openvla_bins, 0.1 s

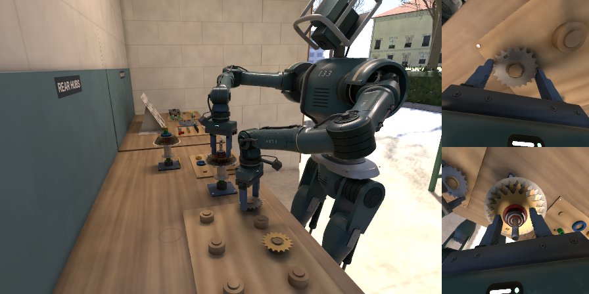R 1 21 960, 1 96 29, -85 -14 50, 52. L 96 175 848, 3 95 30, -52 27 -81, 80. Base. Camera 453, -2 -95 -30

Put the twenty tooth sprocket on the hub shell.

128 124 127 128 128 128 136 128 123 127 128 128 128 162 128 128 128
